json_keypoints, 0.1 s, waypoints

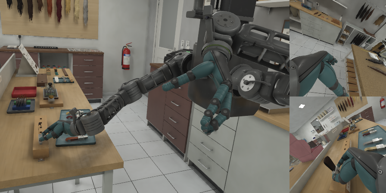R 735 -96 70, 88 4 -48, 2 -100 -4, 12, tips 16 29 124, 15 67 125, 6 45 62, -10 43 56. L 453 456 380, 81 1 -59, 25 -91 33, 96, tips 15 12 123, 21 -106 124, 4 -106 125, -13 -107 122. Base. Camera 692 826 512, -36 -89 -28, -93 36 8
{"right": {"points": [630.1, -100.7, 126.9, 735.1, -80.5, 70.3, 735.8, -112.2, 69.1], "thumb": [16.1, 29.5, 123.8], "index": [15.1, 67.1, 125.1], "middle": [6.4, 45.3, 62.3], "ring": [-10.2, 43.3, 55.8]}, "left": {"points": [355.9, 454.8, 450.6, 467.7, 403.4, 399.4, 438.5, 509.0, 361.2], "thumb": [15.0, 12.0, 123.1], "index": [21.1, -105.6, 124.2], "middle": [3.9, -106.2, 125.3], "ring": [-12.6, -106.9, 121.5]}, "base": [0.0, 0.0, 0.000]}

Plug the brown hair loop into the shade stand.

{"right": {"points": [629.7, -101.3, 123.4, 734.4, -86.6, 66.0, 734.9, -106.5, 65.2], "thumb": [15.7, 43.9, 119.4], "index": [17.0, 52.6, 121.1], "middle": [6.5, 44.4, 63.2], "ring": [-10.2, 42.5, 55.7]}, "left": {"points": [355.6, 454.9, 450.5, 467.3, 403.4, 399.2, 438.2, 509.0, 361.0]}, "base": [-0.2, -0.1, 0.001]}
